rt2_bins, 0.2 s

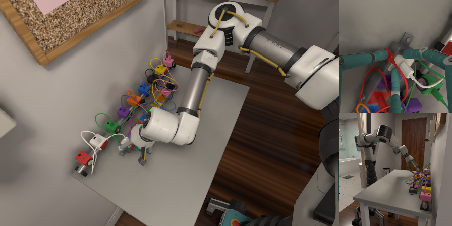R 602 -24 33, 53 0 -85, 85 -1 53, 27, tips 0 -19 199, 17 10 200, -17 10 200. Base. Camera 277 201 681, 32 -53 -79, -88 -47 -4

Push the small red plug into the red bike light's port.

0 128 128 129 127 132 129 241 128 131 126 123 125 126 134 124 126 128 128 128
